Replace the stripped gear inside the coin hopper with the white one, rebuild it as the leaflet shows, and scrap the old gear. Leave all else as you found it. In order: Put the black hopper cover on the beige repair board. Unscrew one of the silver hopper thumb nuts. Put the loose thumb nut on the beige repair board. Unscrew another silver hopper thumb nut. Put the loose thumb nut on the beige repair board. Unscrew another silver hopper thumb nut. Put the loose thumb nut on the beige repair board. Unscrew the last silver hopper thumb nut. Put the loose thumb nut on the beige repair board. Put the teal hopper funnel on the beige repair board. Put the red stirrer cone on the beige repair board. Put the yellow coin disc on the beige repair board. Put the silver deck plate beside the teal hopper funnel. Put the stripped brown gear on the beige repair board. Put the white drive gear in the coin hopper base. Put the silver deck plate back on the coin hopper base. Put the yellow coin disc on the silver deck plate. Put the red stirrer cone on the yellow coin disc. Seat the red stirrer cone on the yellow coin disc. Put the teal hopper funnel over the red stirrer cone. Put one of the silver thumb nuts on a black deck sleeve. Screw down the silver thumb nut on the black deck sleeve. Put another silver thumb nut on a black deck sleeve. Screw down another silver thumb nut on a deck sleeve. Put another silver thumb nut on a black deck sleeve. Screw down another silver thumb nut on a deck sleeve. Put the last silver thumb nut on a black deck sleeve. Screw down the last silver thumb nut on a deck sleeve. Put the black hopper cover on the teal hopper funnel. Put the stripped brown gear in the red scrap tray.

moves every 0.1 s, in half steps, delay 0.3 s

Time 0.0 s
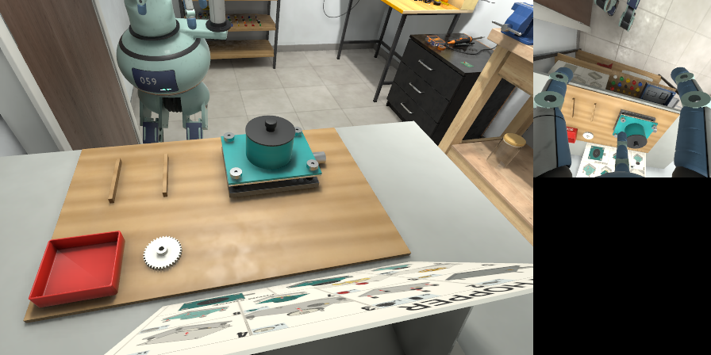C544 R453552434500600501600500501142t500418647i571541647m429541647e408457501

hold
B502502501
B509507505
B517515511
B525522515
B531527519
B535531522
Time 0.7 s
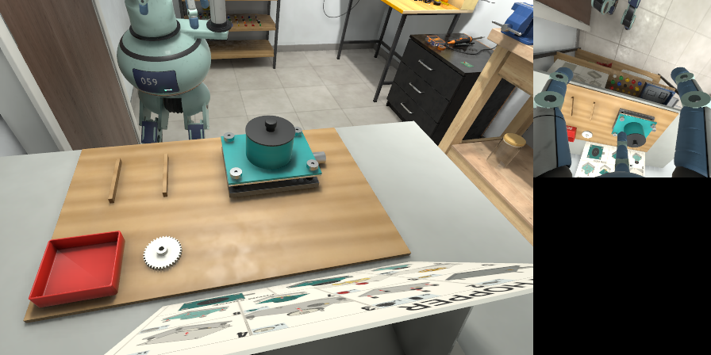C544 R457552432500600501600500502142t500418647i571541647m429541647e411457497

B537533523
B538534523
B536532523
B532528520
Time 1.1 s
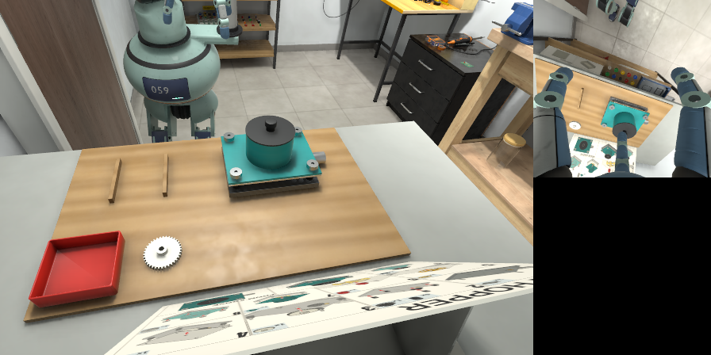C544 R475552420500600501600500509142t500418647i571541647m429541647e425457483

B527524517
B520518513
B512511508
hold
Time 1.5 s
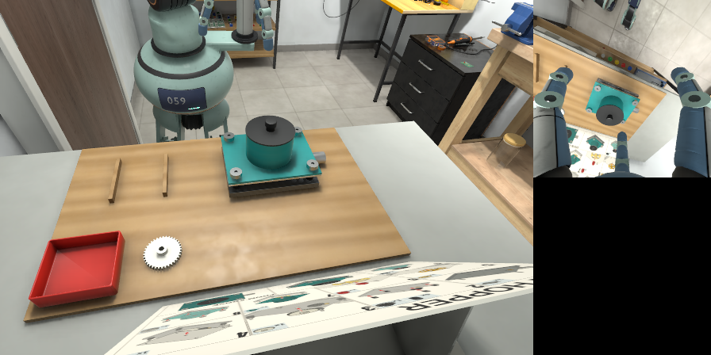C544 R494552410499600501599500515142t500418647i571541647m429541647e440457470

hold
hold
hold
hold
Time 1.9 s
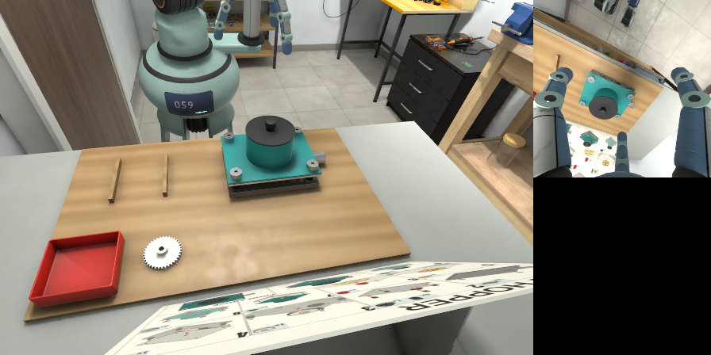C544 R498552408499600501599500516142t500418647i571541647m429541647e443457467

hold
hold
R501498498500502500500t500501500i499500500m501500500
R504490487500514500500t500512500i490494500m510494500
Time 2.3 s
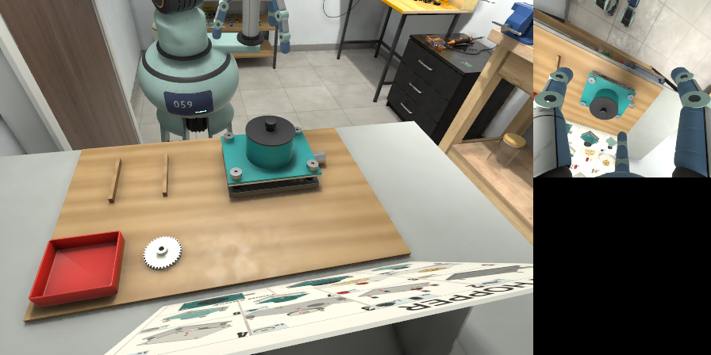C544 R498552408499600501599500516142t500418647i571541647m429541647e443457467

R507482473498530499500
R509486461498538499500t500510499i491495499m509495499
R511492455501542498500t500507499i491495499m509495499
R513498454501544498500t500506500i490495500m510494500
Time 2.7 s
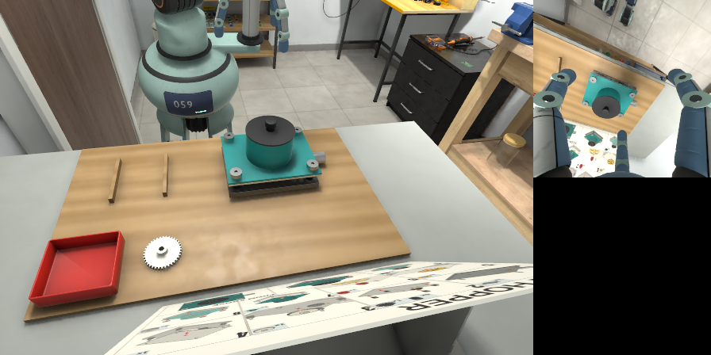C544 R499550406500600500600500505128t500428647i562536647m438536647e444457466

R514500452500546500500t500505500i490494500m510494500
R514500452500546500500t500506500i489494500m511494500
R511502453498544499500t500507500i490494500m510494500
R511504453498544499500t500508500i490494500m510494500
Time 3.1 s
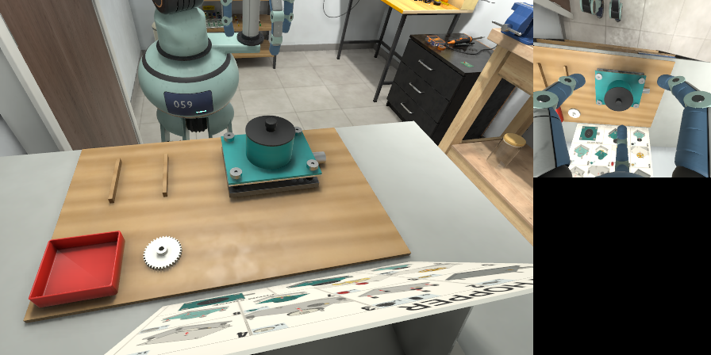C544 R501549397500600501597500476108t500436647i553531647m447530647e448458461

R513508454500544500500t500509500i490494500m510494500
R512516458500544500500t500509500i490494500m510494500
R511522460498544499500t500509500i490494500m510494500
R510528463498544499500t500511500i490494500m511494500
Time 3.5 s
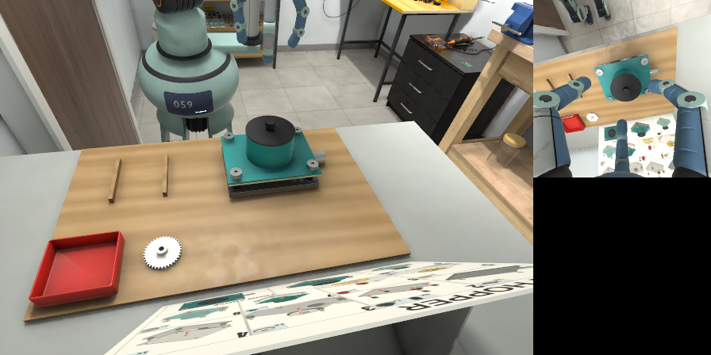C544 R504550385500600501581500442080t500446646i539523647m461522647e454462452

R508536469500544500500t500512500i490494500m510494500
R506540475500544500500t500512500i496497500m505497500
R506544483498544499500t500512500i496497500m504498500
R504546489498534499500t500506500i499499500m501499500
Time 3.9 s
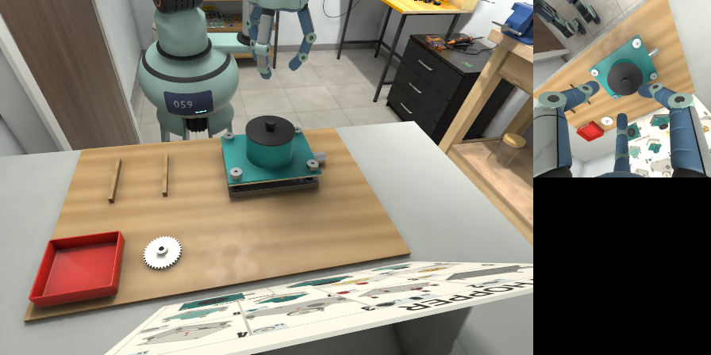C544 R507556377500600501557501418052t500459647i527516647m473515647e459465444

R503548492501524498500t500510496i483490493m517490493
R502546494501514498500t500504500i498500500m501500500
R501542498t500511496i487493494m513493494
R500526500t500500502i507504503m493504503
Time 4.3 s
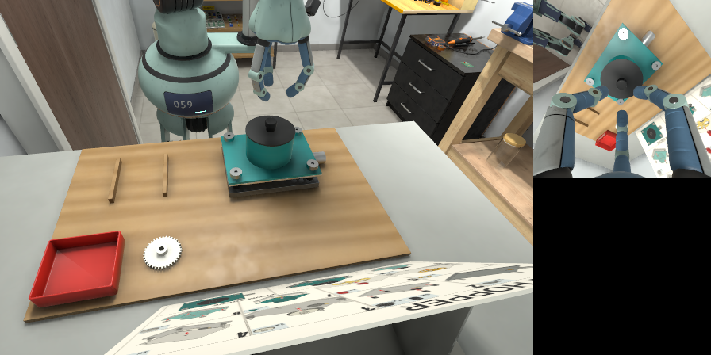C544 R507566374500600501534500406034t500471646i521511645m480511646e462468440

hold
hold
hold
R496522499i501501500
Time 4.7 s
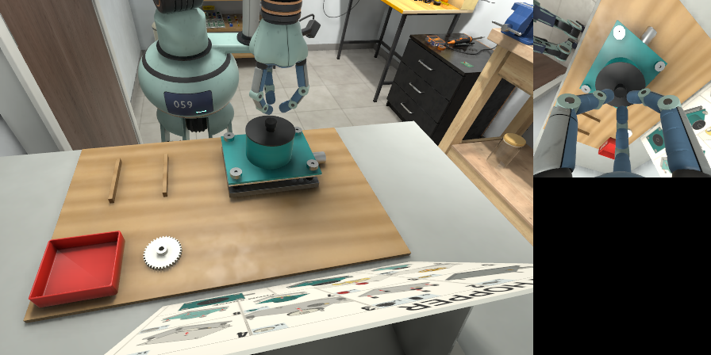C544 R508572374500600501531500405029t500476646i519511646m481511646e463469438

R492542499
R494538500499500502500
R498526499
hold
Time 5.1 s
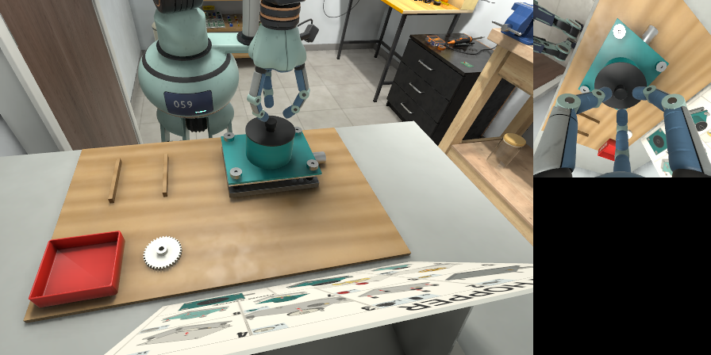C544 R507577374500600500531500405035t500474647i522513647m478513647e464470436

R500504500
Rt500505500i496498500m505497500
hold
Rt500505500i496498500m505497500
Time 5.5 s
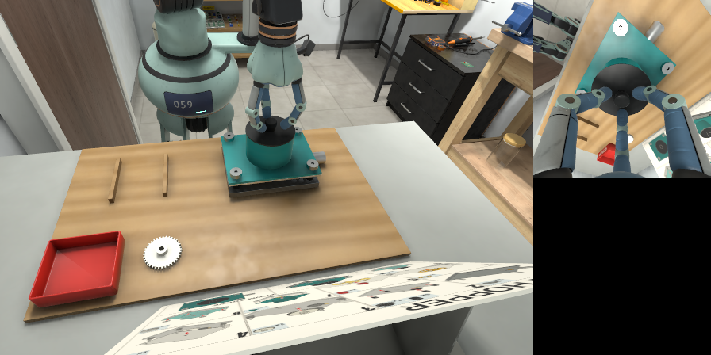C544 R506580374500600500531500405035t500474647i522513646m478513647e464471435

Rt500505500i496497500m505497500
Rt500505500i496497500m505497500
Rt500505500i496497500m505497500
Rt500500499i498499500m501500499
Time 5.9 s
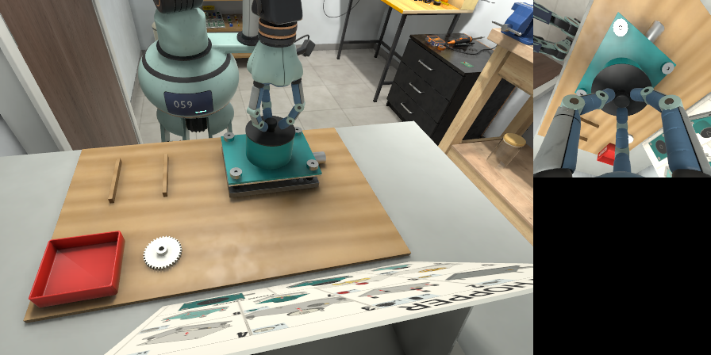C544 R506580374500600500531500405025t500480647i518511647m483510647e464471435

Rt500505497i494497497m507496496
Rt500510495i488493493m513492492
Rt500512495i486492492m515491492
Rt500509496i489494494m512493494
hold
